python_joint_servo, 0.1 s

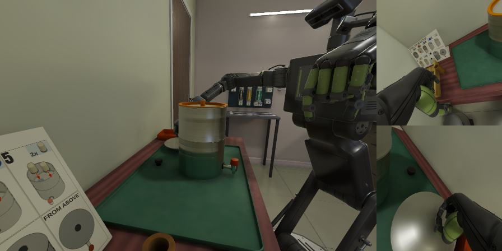R joints 85 65 -110 93 54 -38 53, 541 -380 74, 0 0 -100, 100 -7 0, 0, tips 17 37 107, 19 52 109, 7 45 63, -10 43 56, -22 42 51. L joints 94 75 -73 121 80 -77 36, 444 295 316, 0 0 -100, -98 18 0, 40, tips 15 -9 124, 14 -85 126, 6 -43 74, -10 -40 66, -21 -39 60. Torso joints 471. Base. Camera 766 503 359, -28 -93 -23, -96 28 1
right.servo_j([1.489, 1.138, -1.915, 1.622, 0.951, -0.663, 0.931])
right.gripper.move(0.000)
right.move_thumb(0.017, 0.037, 0.107)
right.move_index(0.019, 0.052, 0.109)
right.move_middle(0.007, 0.045, 0.063)
right.move_ring(-0.010, 0.043, 0.056)
right.move_little(-0.022, 0.042, 0.051)
left.servo_j([1.645, 1.314, -1.280, 2.109, 1.396, -1.345, 0.637])
left.gripper.move(0.040)
left.move_thumb(0.015, -0.009, 0.124)
left.move_index(0.014, -0.085, 0.126)
left.move_middle(0.006, -0.043, 0.074)
left.move_ring(-0.010, -0.040, 0.066)
left.move_little(-0.021, -0.039, 0.060)
torso.move(0.471)
base.move(0.000, 0.000, 0.000)

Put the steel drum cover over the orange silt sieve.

right.servo_j([1.535, 1.162, -1.904, 1.646, 1.023, -0.693, 0.844])
right.move_thumb(0.019, 0.052, 0.098)
right.move_index(0.022, 0.038, 0.099)
right.move_ring(-0.010, 0.044, 0.056)
right.move_little(-0.021, 0.042, 0.051)
left.servo_j([1.645, 1.315, -1.279, 2.110, 1.396, -1.345, 0.637])
left.move_thumb(0.016, -0.009, 0.124)
left.move_little(-0.021, -0.039, 0.059)
